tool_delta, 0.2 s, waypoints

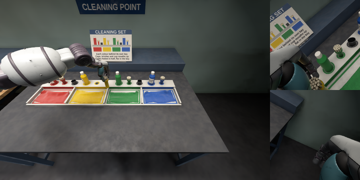R 746 376 224, 0 100 0, 20 0 98, 56, tips 22 20 153, 30 96 155, 6 96 154. L -218 444 561, 0 100 -1, -27 -1 -96, 29, tips 21 -32 153, 30 -81 155, 6 -82 154. Base. Head 0 46. Camera 636, 0 72 70, 100 0 0

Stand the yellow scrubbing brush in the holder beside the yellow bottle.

R500500501500500499499t500500500i500499500 L419471509500499494486t501490498i500507498m500503499 B500500500 E500500
